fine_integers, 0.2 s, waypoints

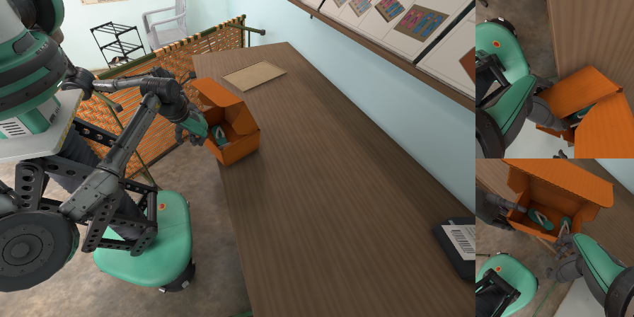R 359 -83 925, -38 13 -91, 91 23 -35, 39, tips 16 26 125, 24 92 125, 6 66 125, -10 40 66, -22 39 59. L 415 90 842, 48 -85 -20, 10 -17 98, 80, tips 15 0 126, 20 -99 126, 4 -92 126, -13 -93 122, -28 -94 108. Base. Camera 410 -581 1369, 13 65 -75, 97 -25 -4
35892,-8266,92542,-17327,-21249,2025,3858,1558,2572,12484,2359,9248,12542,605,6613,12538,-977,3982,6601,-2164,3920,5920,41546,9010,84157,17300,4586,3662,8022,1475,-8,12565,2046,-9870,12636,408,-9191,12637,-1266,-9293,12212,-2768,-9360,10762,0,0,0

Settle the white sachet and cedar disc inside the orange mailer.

36452,-8828,92147,-15839,-24003,2446,3898,1458,2172,12484,2359,8048,12542,636,6633,12477,-977,3984,6613,-2139,3931,5921,41534,9002,84189,17247,4577,3664,6505,1480,-2898,12655,1949,-8041,12940,443,-7922,12524,-1258,-8635,12233,-2758,-9361,10769,35,16,11
